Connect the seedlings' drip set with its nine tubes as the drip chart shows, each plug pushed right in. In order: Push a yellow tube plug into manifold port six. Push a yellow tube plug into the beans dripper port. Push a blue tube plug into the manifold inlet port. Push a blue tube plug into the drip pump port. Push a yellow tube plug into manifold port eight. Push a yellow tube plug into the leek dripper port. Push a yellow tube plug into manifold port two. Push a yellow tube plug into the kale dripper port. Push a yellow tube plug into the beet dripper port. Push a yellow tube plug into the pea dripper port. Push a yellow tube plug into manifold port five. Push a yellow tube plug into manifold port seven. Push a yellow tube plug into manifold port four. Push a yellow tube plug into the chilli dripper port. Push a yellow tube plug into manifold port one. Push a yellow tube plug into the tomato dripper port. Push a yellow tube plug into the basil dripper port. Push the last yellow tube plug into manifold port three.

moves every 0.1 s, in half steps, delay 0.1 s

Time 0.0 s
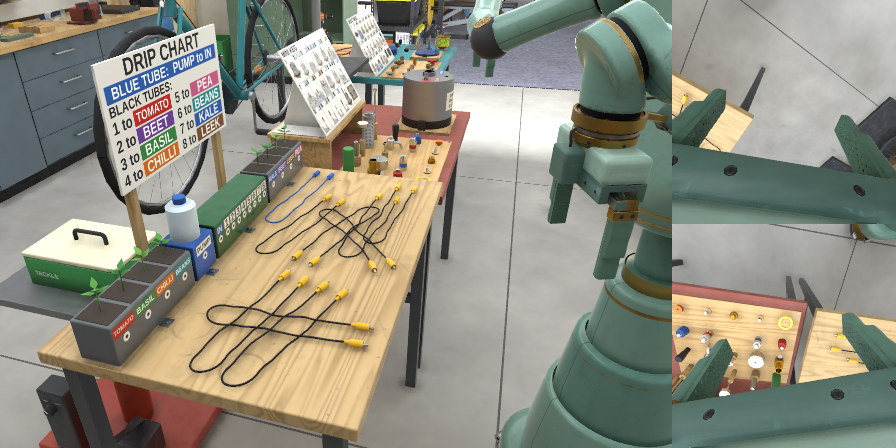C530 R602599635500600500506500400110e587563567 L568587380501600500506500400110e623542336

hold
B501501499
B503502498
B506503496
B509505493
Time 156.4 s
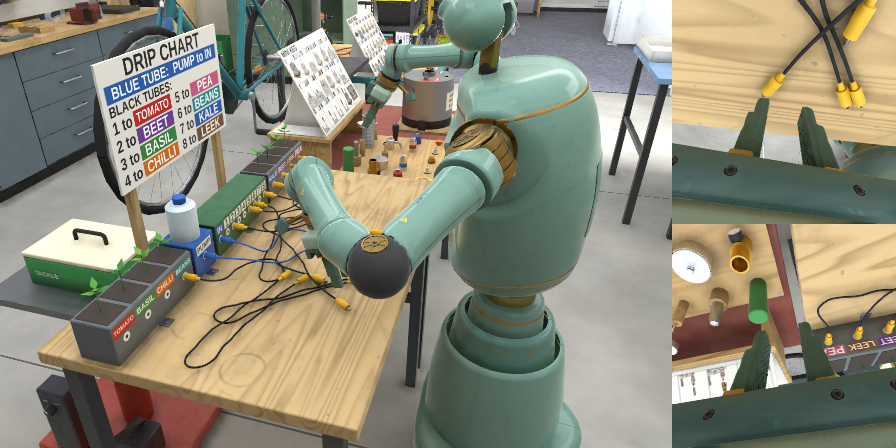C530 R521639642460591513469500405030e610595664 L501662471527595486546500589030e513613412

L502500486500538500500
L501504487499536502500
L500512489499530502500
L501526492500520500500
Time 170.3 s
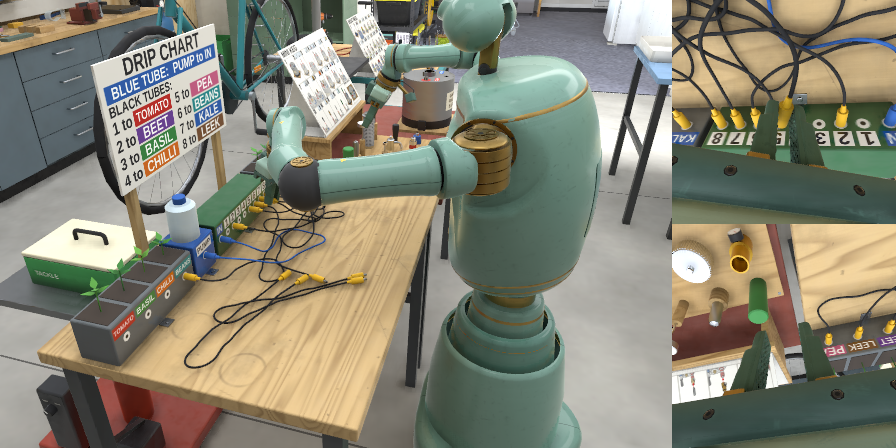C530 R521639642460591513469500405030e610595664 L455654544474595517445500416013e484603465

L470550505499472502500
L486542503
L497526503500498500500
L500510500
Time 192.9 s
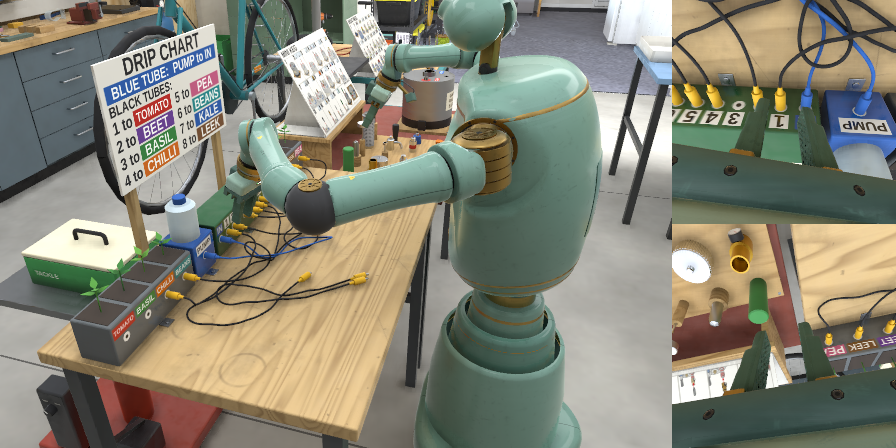C530 R521639642460591513470500405030e610595664 L444652519473594519442500418030e488606446

L576504440506598502500
L576506440504600502500
L578508441504600502500
L579508439504600500500
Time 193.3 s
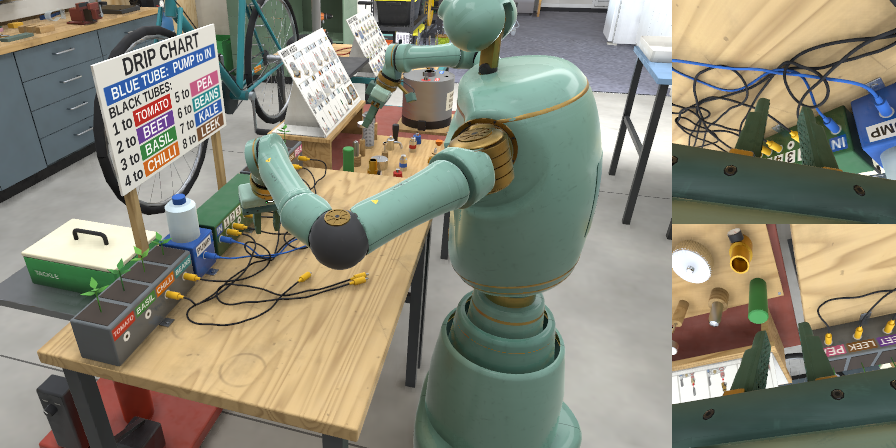C530 R521639642460591513470500405030e610595664 L461653507492593536402499479030e499610426

L574508440505596498500
L570508444505590498500
L557518456503572497500
L535532471501546498500
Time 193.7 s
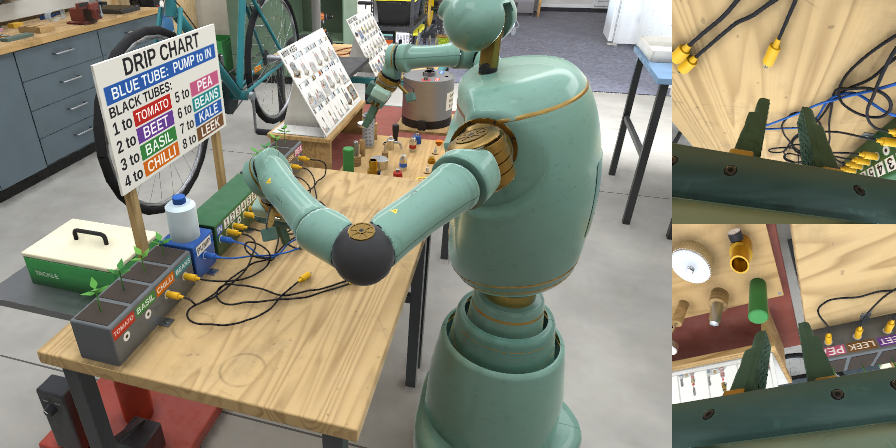C530 R521639642460591513470500405030e610595664 L476655494518592536411499545030e507610416

L519536486501522498500
L507528494e500502500
L503516499
L500506500
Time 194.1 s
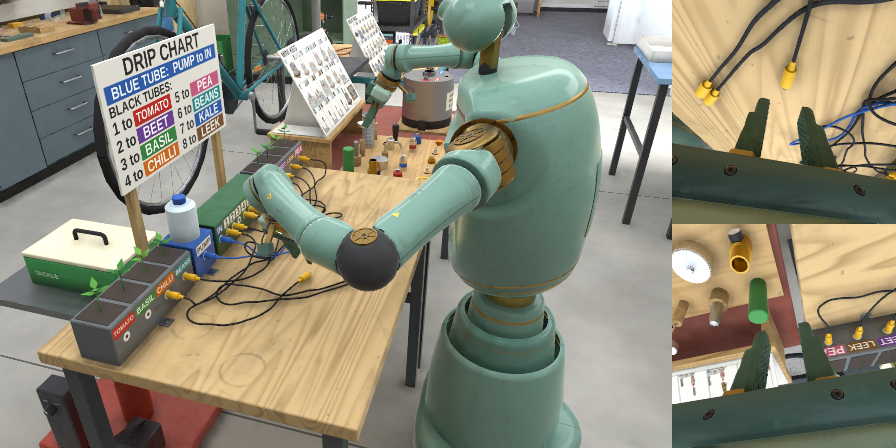C530 R521639642460591513470500405030e610595664 L480661492524591533419500558030e509612415

hold
hold
L502504501
L500510500
L501524498500502500500
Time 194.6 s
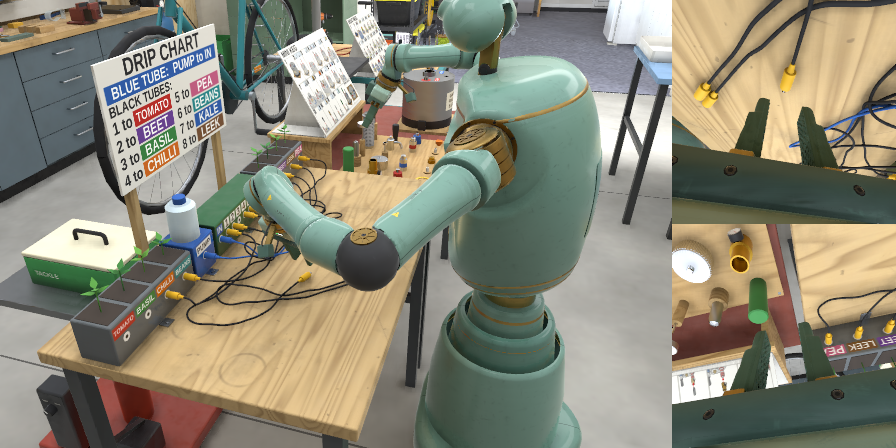C530 R521639642460591513469500405030e610595664 L480662492524591533419500558030e509612415

L501538498
L500544500
L500542500
L503528499
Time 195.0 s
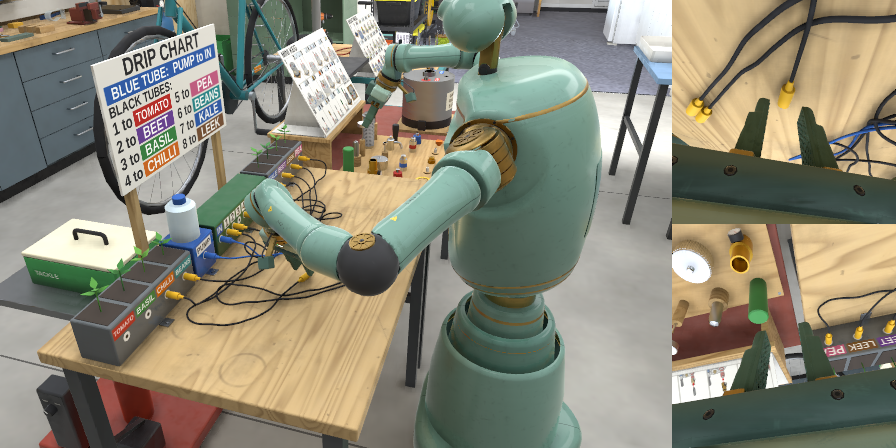C530 R521639642460591513469500405030e610595664 L480670492524591533419500559030e509615416

L501514498
L500506500
L500502500500498500470
hold
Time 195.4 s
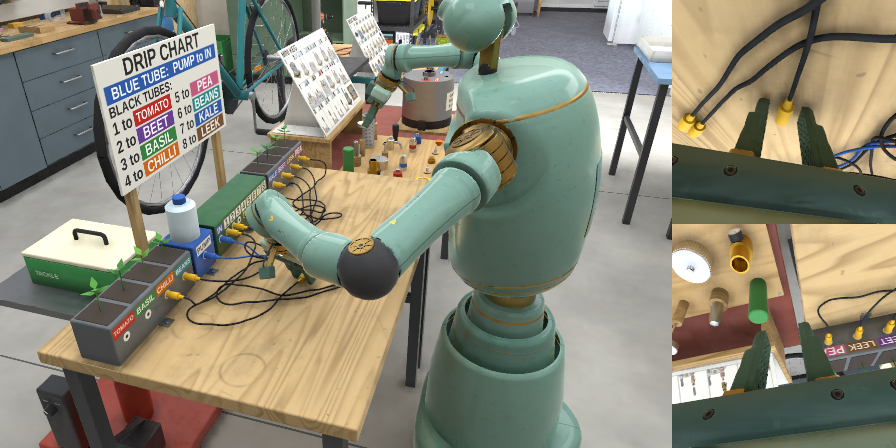C530 R521639642460591513469500405030e610595664 L480674492524591533419500559030e509617416

hold
hold
L500498500
L502490501
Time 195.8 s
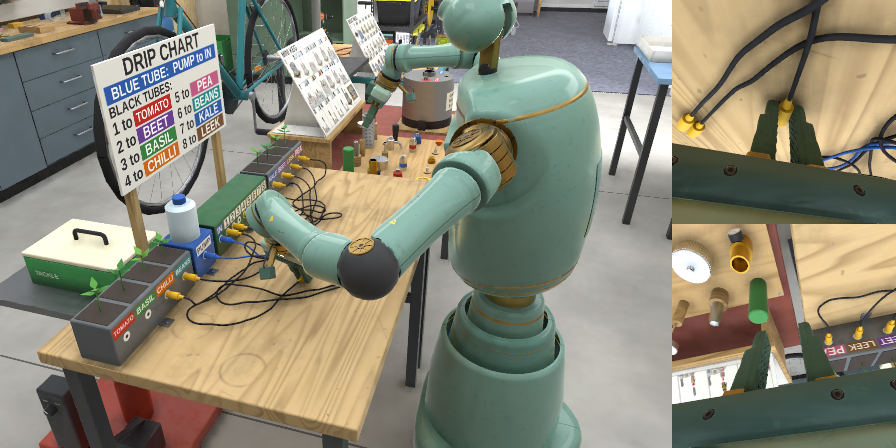C530 R521639642460591513469500405030e610595664 L480674491524591533419500558013e509616416

L500478500
L498452495499498502500
L489426489500492500500
L468418472501476498500
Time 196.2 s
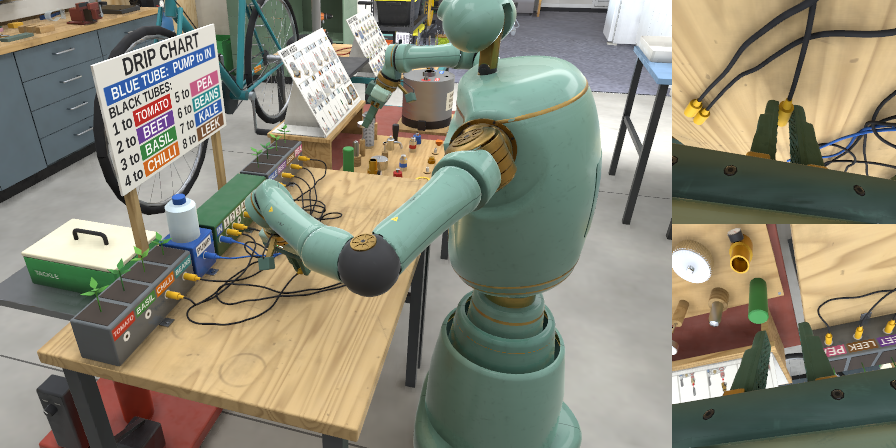C530 R521639642460591513469500405030e610595664 L479667491523591533418499557013e509614415

L447426450501456498500
L430454434503440499500
L416478425503432499500
L410492420503428499500
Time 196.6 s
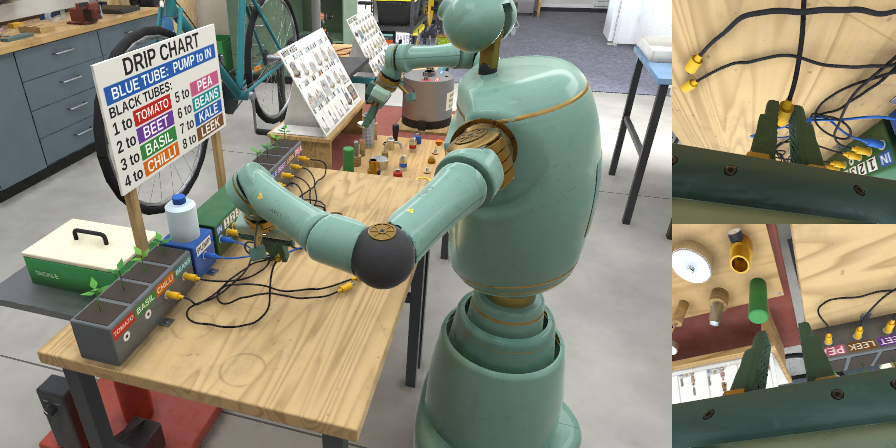C530 R521639642460591513470500405030e610595664 L466654479510591541403500523013e514607410

L410498420502428501500
L410500418501426503500
L410500418501426503500
L410500418501426503500
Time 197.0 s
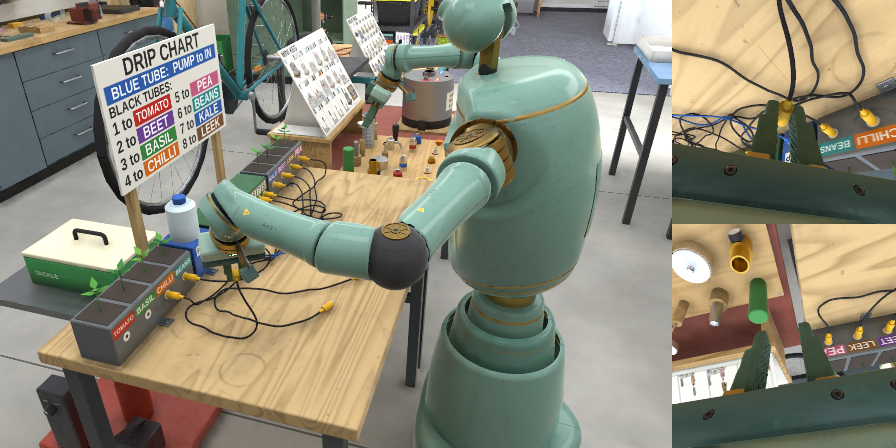C530 R521639642460591513469500405030e610595664 L446653461487590542405501468013e518605407

L410500420501426503500
L410500420501426503500
L411504421501428503500e475500520
L417514429499434502500
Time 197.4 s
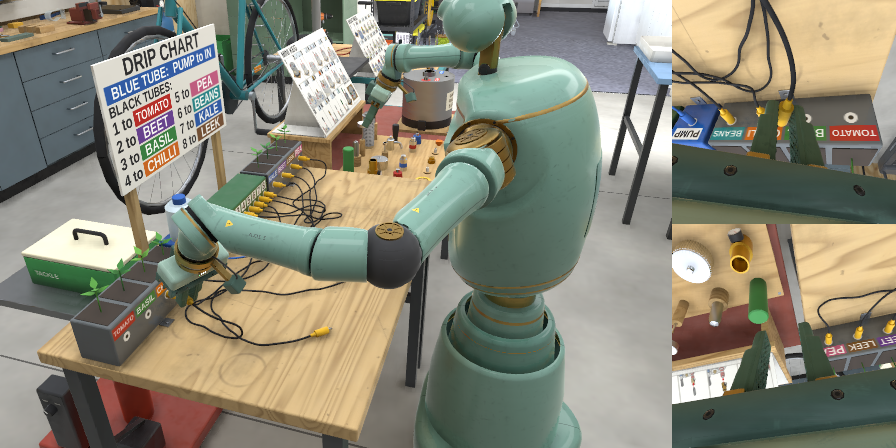C530 R521639642460591513469500405030e610595664 L426653443466589530436501423013e516606408

L427528442498444504500
L445544465498462504500
L467552485499480502500
L484540496
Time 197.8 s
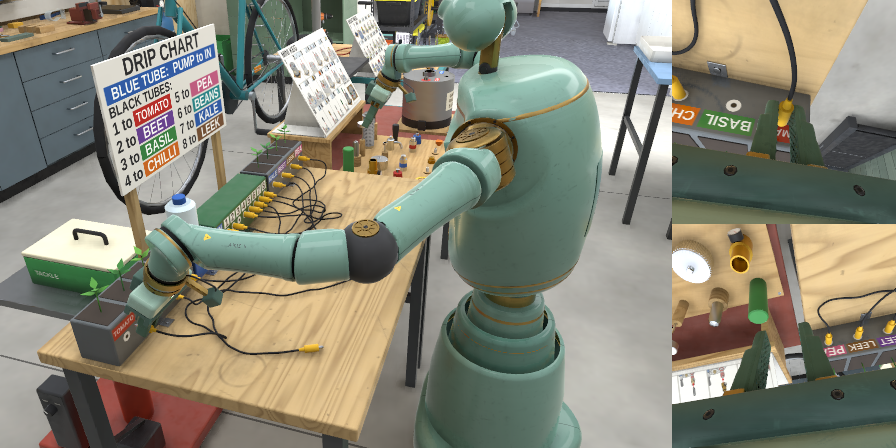C530 R521639642460591513469500405030e610595664 L412660432457589516467501405013e508608415

L493522501
L499510502
L501504503
hold
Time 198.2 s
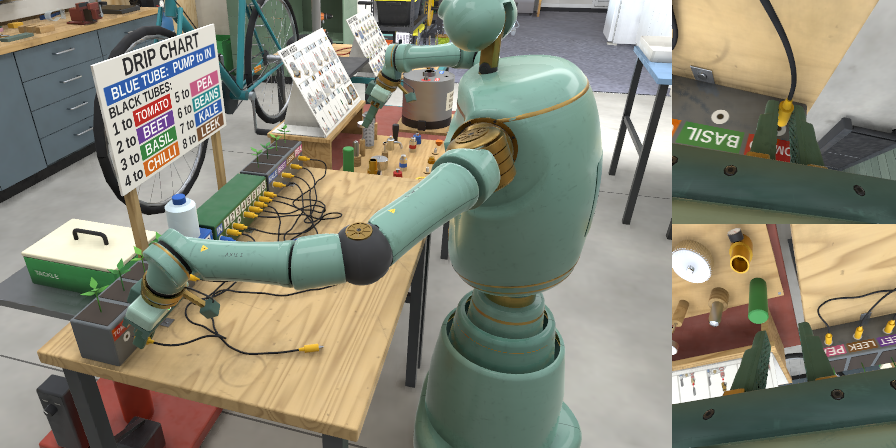C530 R521639642460591513469500405030e610595664 L411665432456589515469500405013e507611417

hold
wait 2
L500498500498498499500
L497498501498496499500
L495498502500496500500
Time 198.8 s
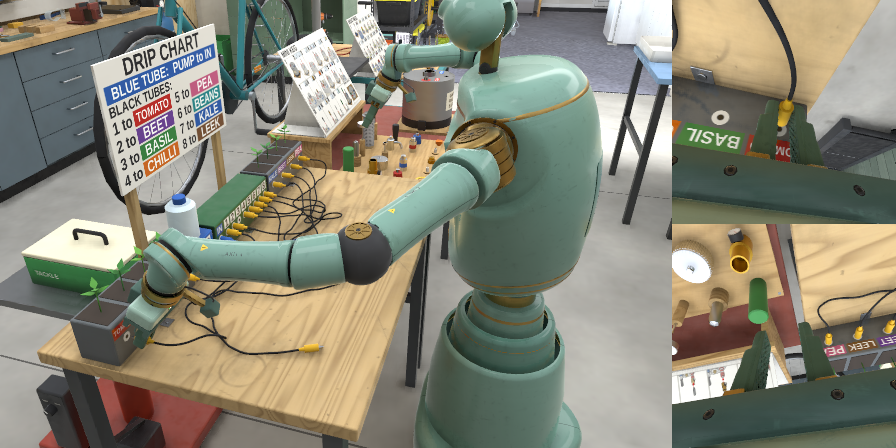C530 R521639642460591513469500405030e610595664 L411665432456589514470500405013e506611417

L493498501501496498500
L490498503
L490498504
L485498505
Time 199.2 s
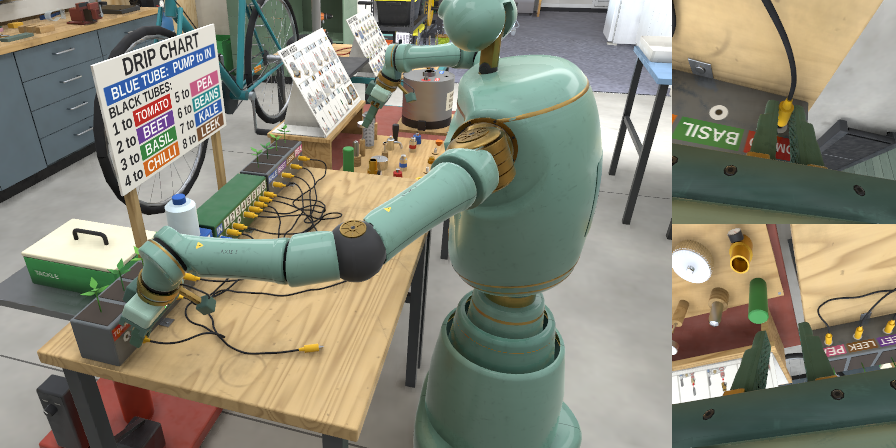C530 R521639642460591513469500405030e610595664 L409665433457589513472501404013e504611420

L480498507
L482498508
L484498507
L487498505500500504500
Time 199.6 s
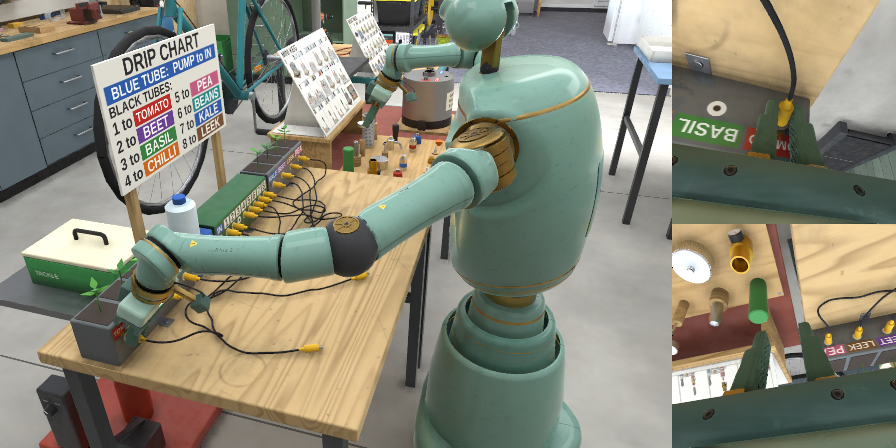C530 R522639642460591513470500405030e610595664 L407665433458590513472500404013e502611423

hold
L497498503
L499498502
L502498501
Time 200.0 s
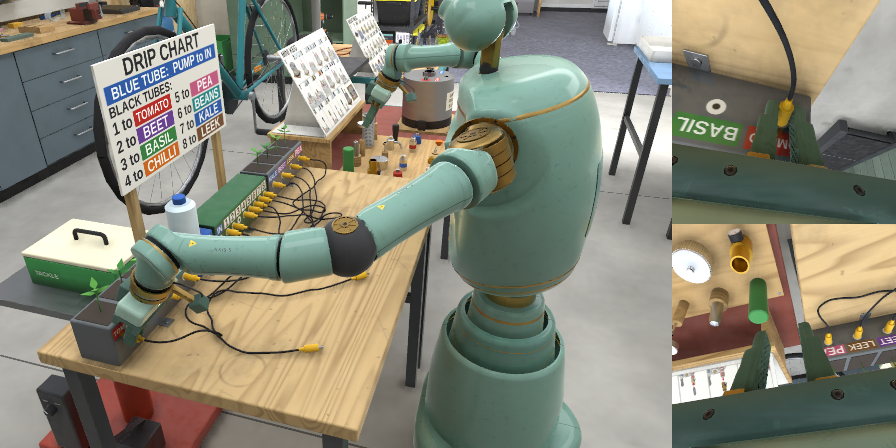C530 R521639642460591513469500405030e610595664 L406665433457590512472500404013e501611424

L504498502
hold
hold
L504496502500500500510
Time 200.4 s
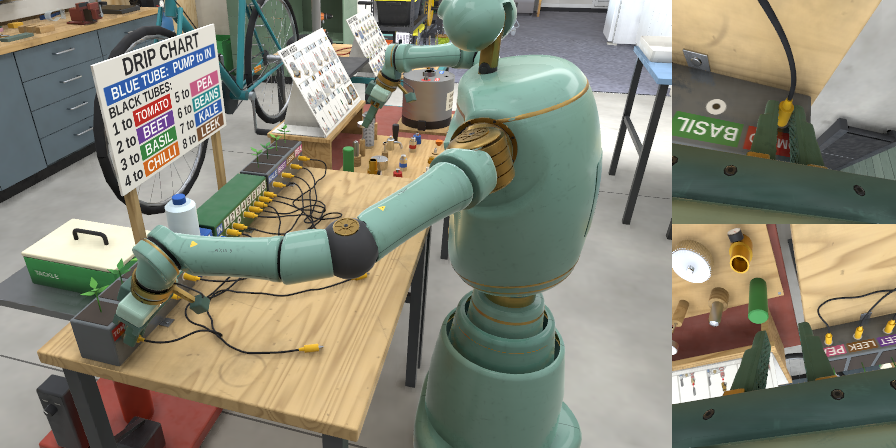C530 R521639642460591513469500405030e610595664 L406665433457589512472500404013e502611423

L504496502500500500508
hold
L503490499
L505476498500502500500
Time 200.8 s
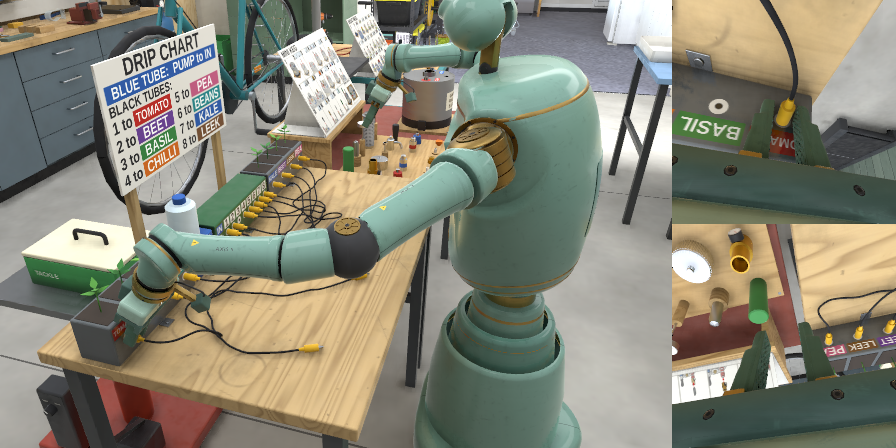C530 R521639642460591513469500405030e610595664 L407664433457589512472500404021e502611422

L512452496500506500500
L522436498500512500509
L542446498500532500500
L560470501501556498500
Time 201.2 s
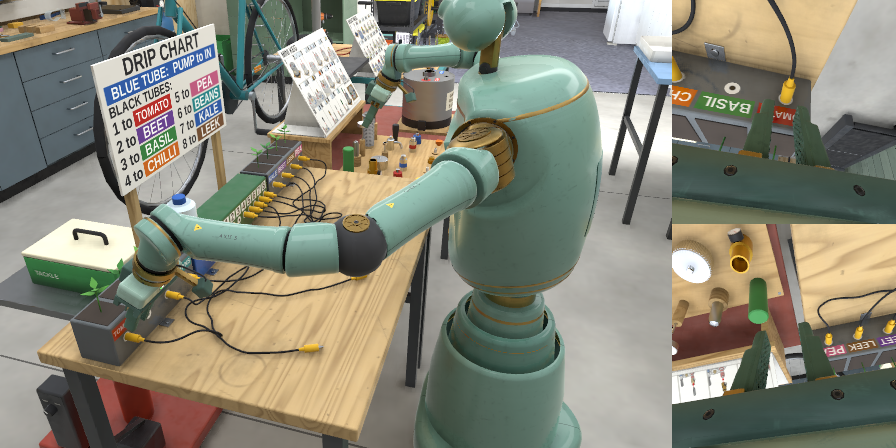C530 R521639642460591513469500405030e610595664 L410653433457589516464499407030e505608419

L575488501501576498500
L587500503499588497500
L591504505498592499500
L594506504498592499500
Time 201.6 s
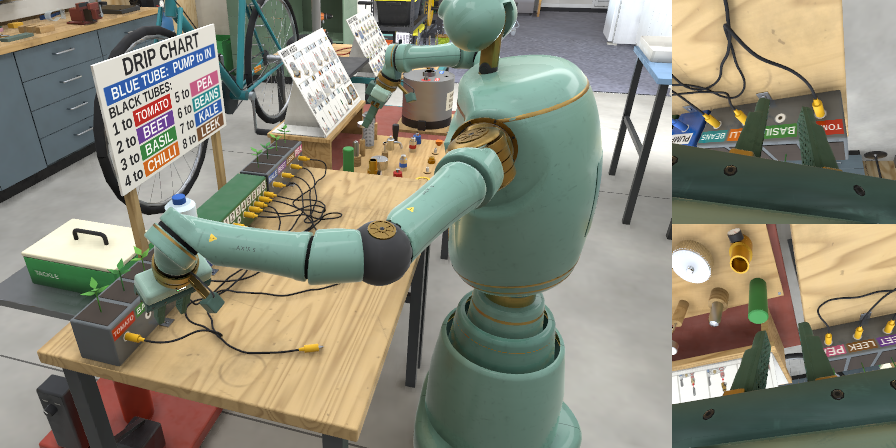C530 R521639642460591513470500405030e610595664 L427651434474590535419499441030e513606411

L594506504499592497500e519494486
L592506503499594497500e510492491
L592504503499594497500
L592504503498592499500
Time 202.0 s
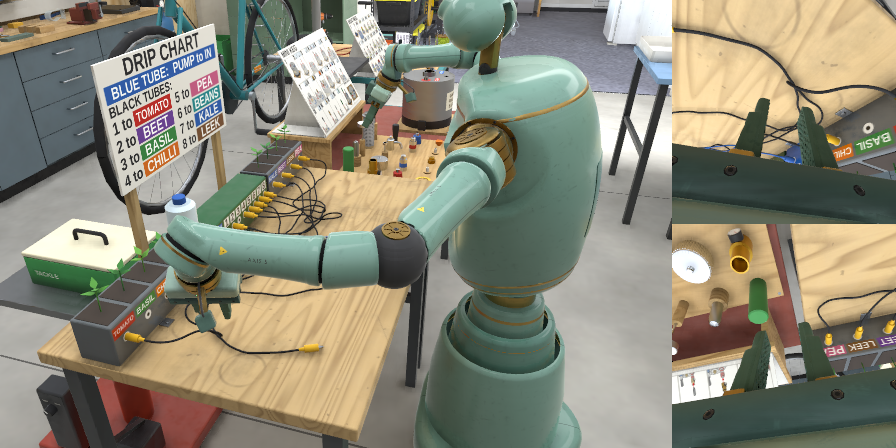C530 R521639642460591513469500405030e610595664 L447652434502591542400499507030e517605407

L592506501498592499500
L592504501498594499500
L592504503498592499500
L590506502498590499500
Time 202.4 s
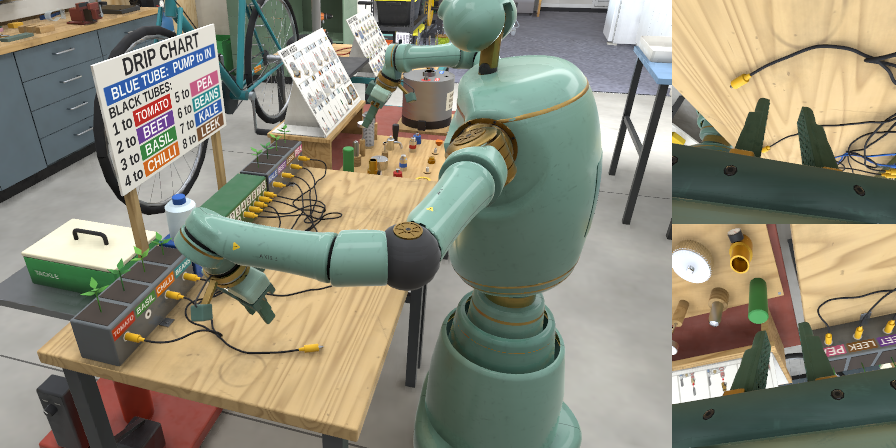C530 R521639642460591513469500405030e610595664 L467653435528591529428500570030e521604404

L584508500500584500500
L572510499501572498500
L548524500499548497500
L525536502501526498500
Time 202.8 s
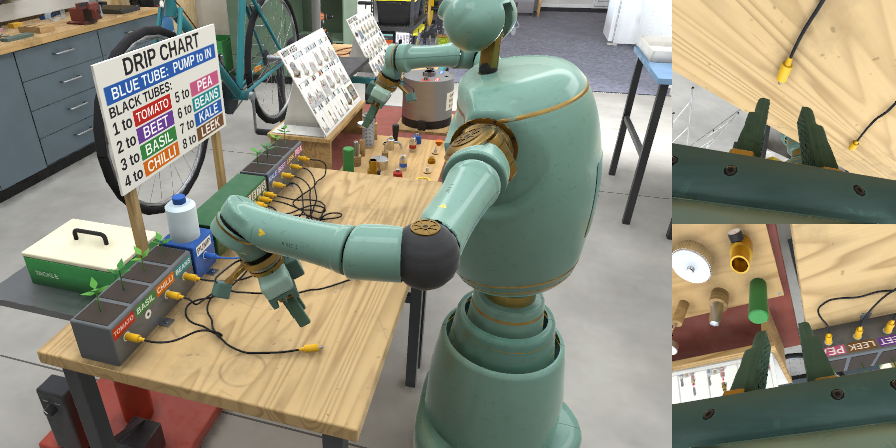C530 R521639642460591513469500405030e610595664 L484655435539592509478500598030e527601401

L511532500
L504520500500502500500
L502510501
hold
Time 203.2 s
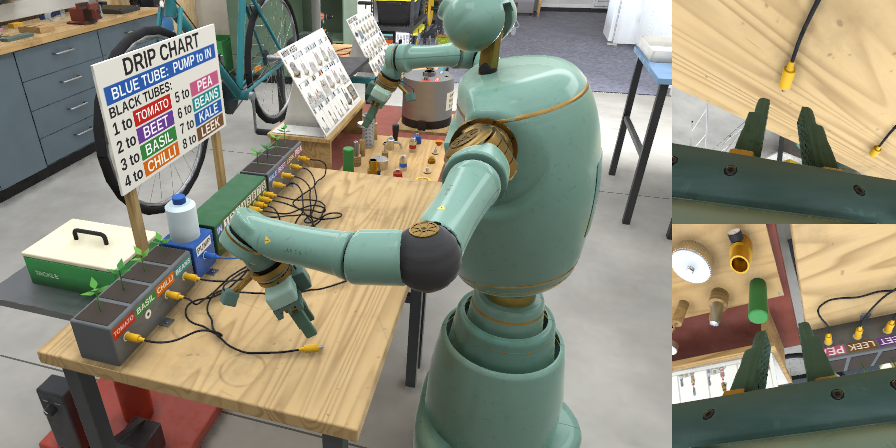C530 R521639642460591513470500405030e610595664 L486661435540591506485500599030e528602401

hold
hold
L500502500
L501510498
L501524498
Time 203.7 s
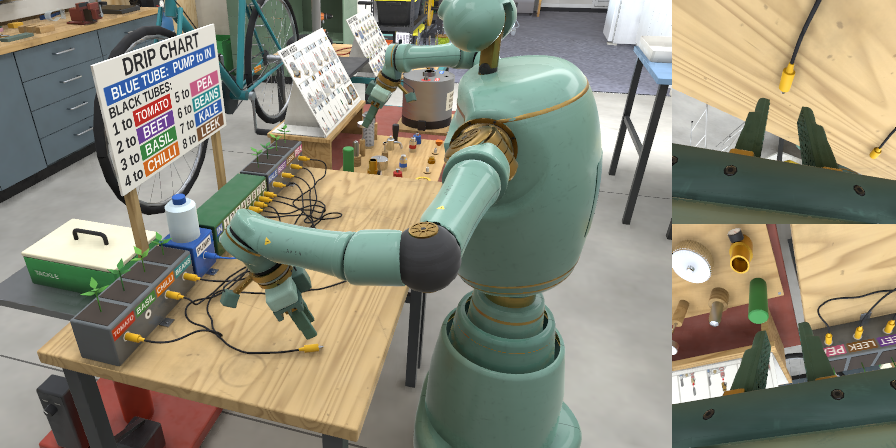C530 R521639642460591513469500405030e610595664 L486662435540591506485500599030e527602401

L499536497
L498542499
L500542500
L502530501
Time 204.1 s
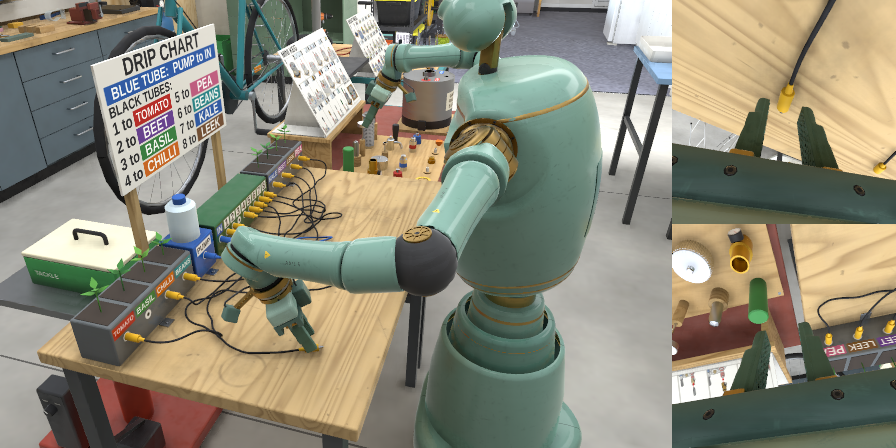C530 R521639642460591513469500405030e610595664 L485671435540591506485500599030e526604401

L500514500
L500504500
L501500498500500500470
hold
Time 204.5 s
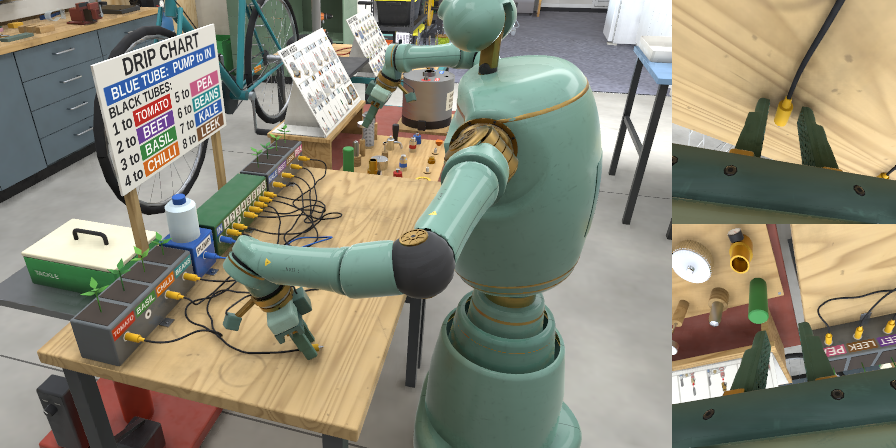C530 R521639642460591513469500405030e610595664 L485674435540591506485500599030e526605402

hold
hold
L502498501
L502490501
L500478500500498500500
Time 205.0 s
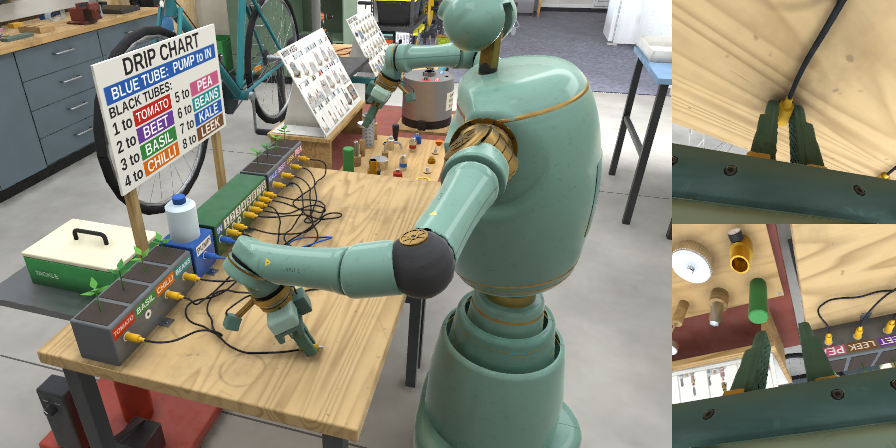C530 R521639642460591513469500405030e610595664 L485674435540591506485500599012e526605402

L496450500500496500500
L490424503500488500500
L474420505500468500500
L456430508501446498500
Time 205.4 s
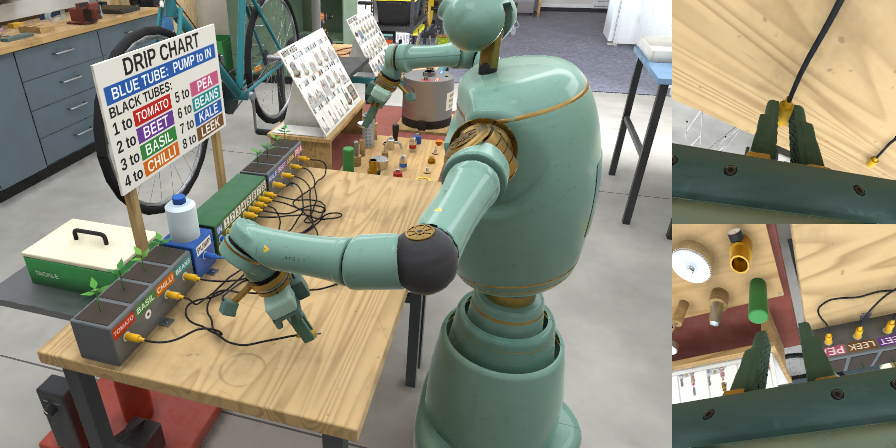C530 R521639642460591513469500405030e610595664 L484663435539592508480500598012e527603401

L436454513502426496500
L427478515501414498500
L422492516500410500500
L422498516502410501500
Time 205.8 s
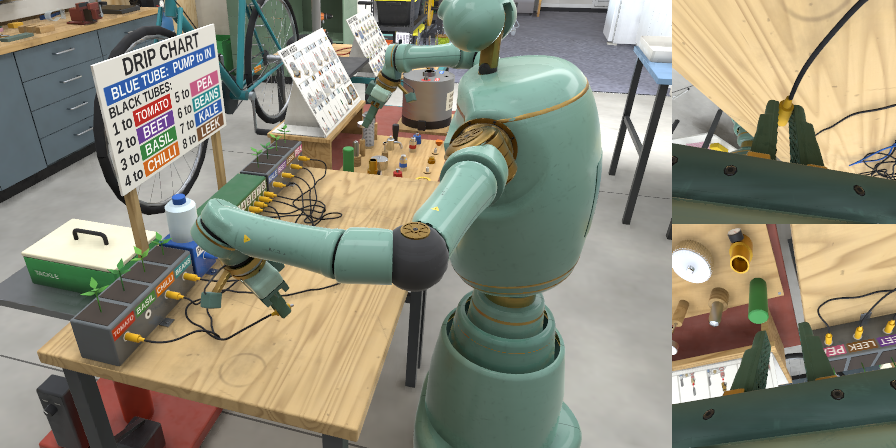C530 R521639642460591513469500405030e610595664 L471653438532591527434501575012e523603403

L420500515502410501500e491496505
L420500515499408502500
L420498515499408502500
L421498513501408503500
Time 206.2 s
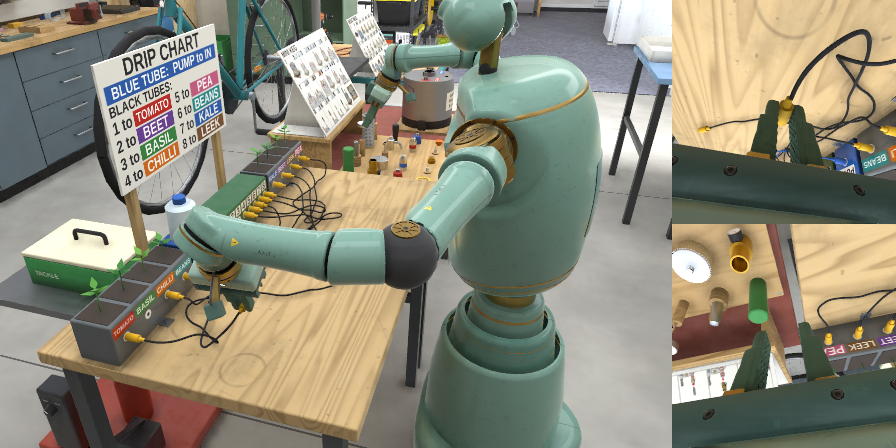C530 R521639642460591513469500405030e610595664 L454653441508591541401501516012e521603405

L419498512501408503500
L421498513499408502500
L421498513499408502500
L422502516501410503500
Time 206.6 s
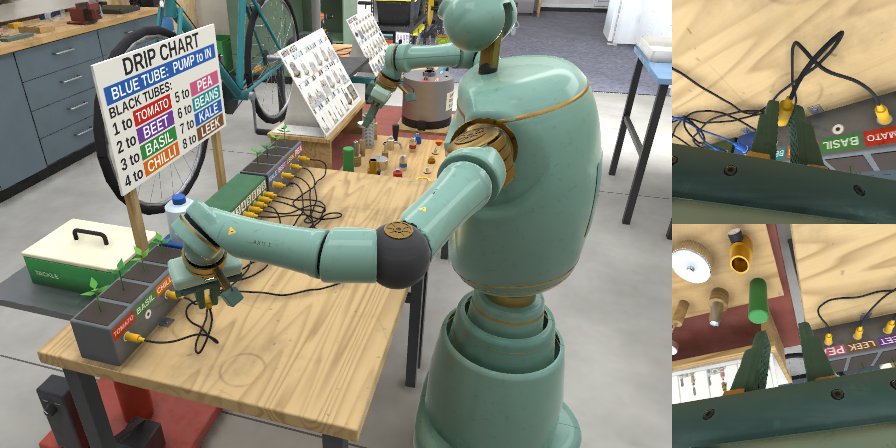C530 R521639642460591513469500405030e610595664 L437653444480591536414501449012e518605407

L426512513501418503500
L435526512499430502500
L451542510499452502500
L469550507499476502500
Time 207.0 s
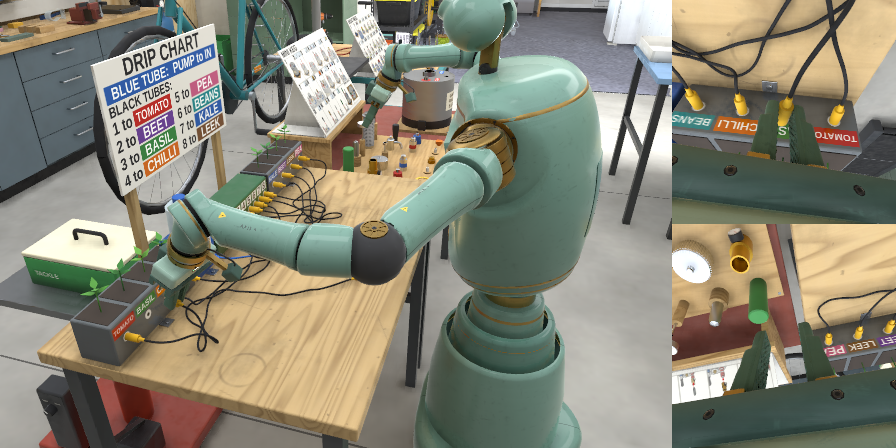C530 R521639642460591513469500405030e610595664 L421656446463591518459501409012e510608414

L486540503499490502500
L495524502
L499510502
hold
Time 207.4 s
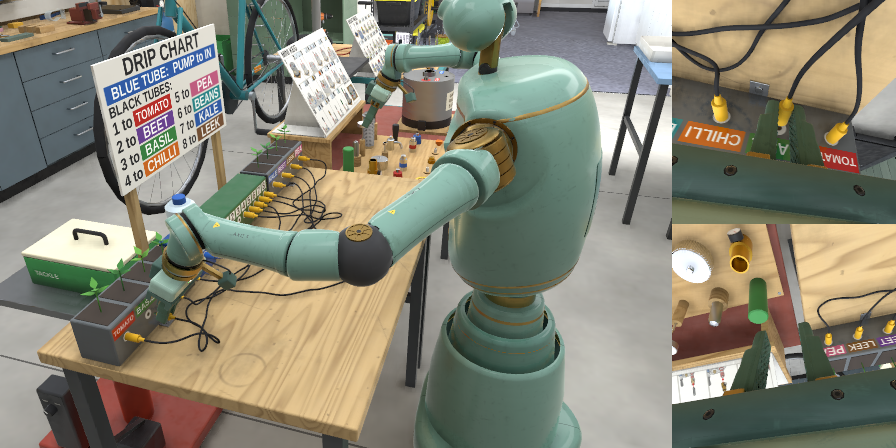C530 R521639642460591513470500405030e610595664 L416664447460591513470500405012e507611417

hold
hold
L498498499
L496498500
L492498503
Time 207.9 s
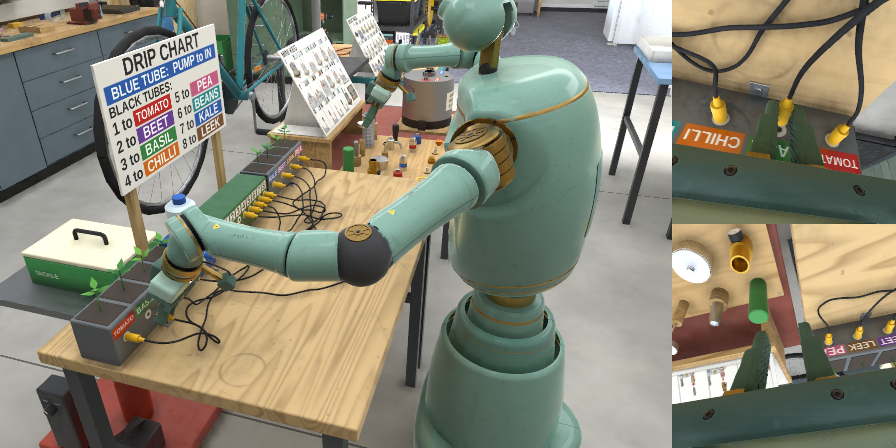C530 R521639642460591513469500405030e610595664 L416664447460591513469500405012e506611418

L488500502
L488500502
L487498505
L483498506
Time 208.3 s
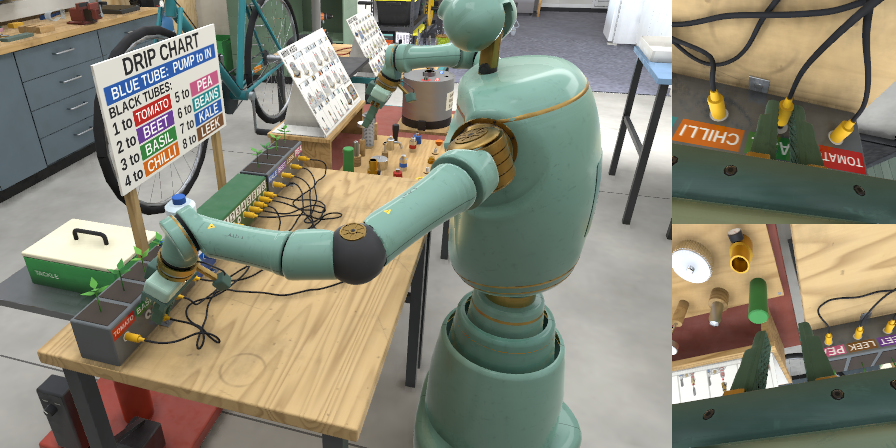C530 R521639642460591513469500405030e610595664 L414665448460591513469500405012e505612420

L482498508500500500500
L482498508
L484498507
L487498505
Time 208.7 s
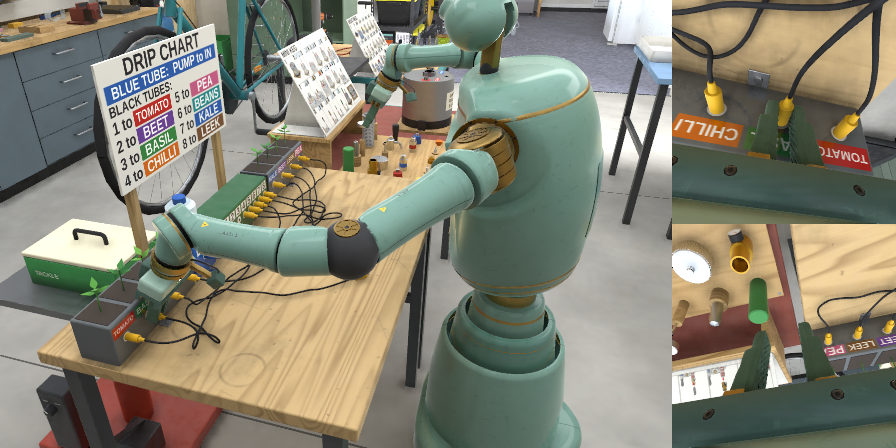C530 R522639642460591513470500405030e610595664 L411664449461591512470500405012e502612423

hold
L494498504
L497498503
L499498502
L502498501
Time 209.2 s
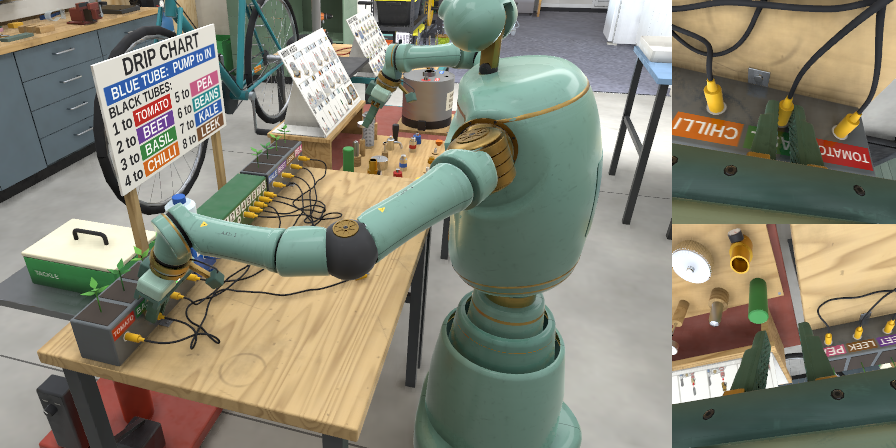C530 R521639642460591513469500405030e610595664 L411664449461591512470500405012e502612423

hold
hold
L501498503502500501510
L501498503502500501509
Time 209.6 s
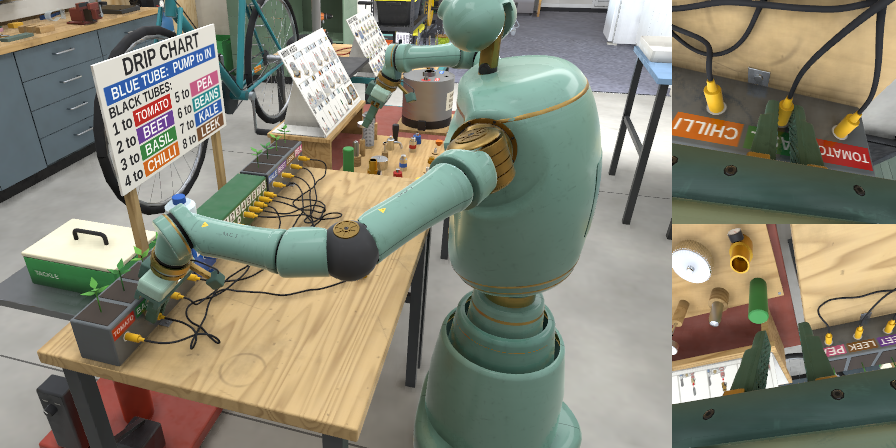C530 R521639642460591513469500405030e610595664 L411664449460591512470500405012e502612423

L503500499500500500500
hold
L503498499
L503488499
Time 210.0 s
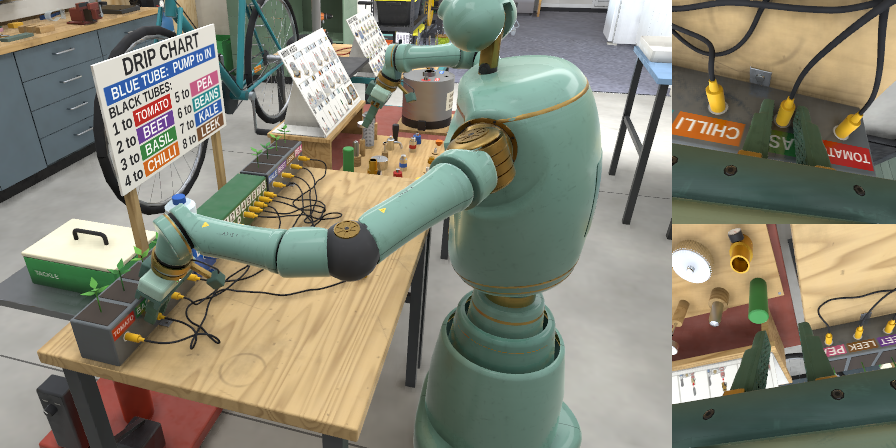C530 R521639642460591513469500405030e610595664 L411664449460591513470500405021e502612422

L505474498
L513452499500504500500
L524436504500512500509e514470477
L550448516500530500500
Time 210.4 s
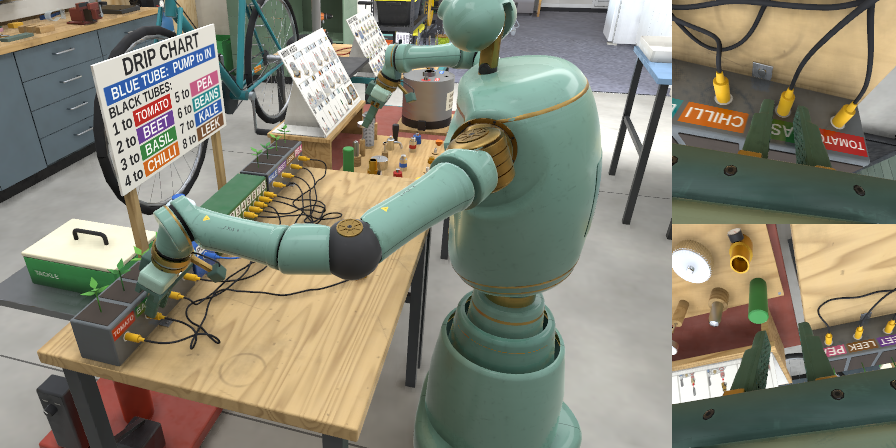C530 R521639642460591513469500405030e610595664 L413659449460591513469500405021e503610421

L576470531500550500500
L597488542500566500500
L610498549500576500500
L613504551501580498500
